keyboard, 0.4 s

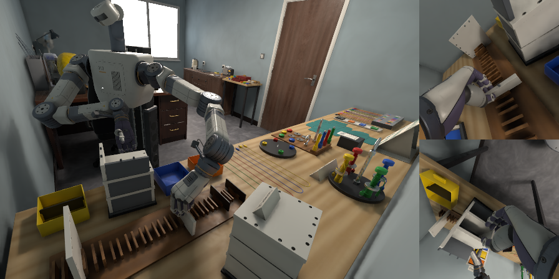R -323 394 676, 47 -1 -88, 0 100 -1, 27, tips 15 26 124, 21 68 125, 4 68 126, -12 69 122, -28 70 109. L -44 465 436, 1 100 0, 82 -1 58, 6, tips 15 -36 125, 20 -57 125, 3 -57 125, -10 -40 66, -21 -39 59. Base. Camera 1314, 4 44 90, 100 -8 0

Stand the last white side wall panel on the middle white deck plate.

L> a1 r19 w1 x6
